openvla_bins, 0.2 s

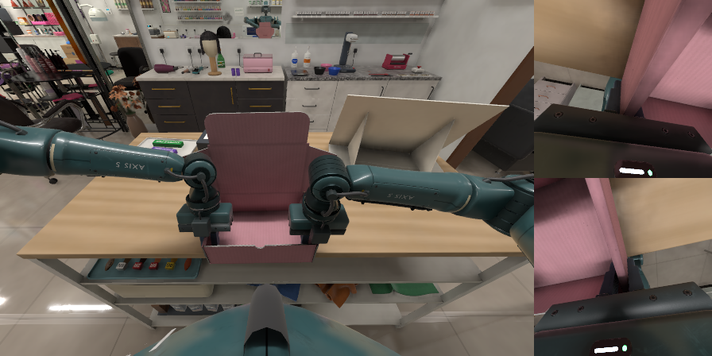R 102 156 453, 0 75 66, 100 0 0, 16. L -134 176 462, 1 92 39, 100 -1 0, 9. Base. Head 0 41. Camera 1297, 0 -75 -66

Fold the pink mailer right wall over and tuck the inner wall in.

128 128 128 128 128 128 0 128 128 128 128 128 128 17 128 128 128 128 128
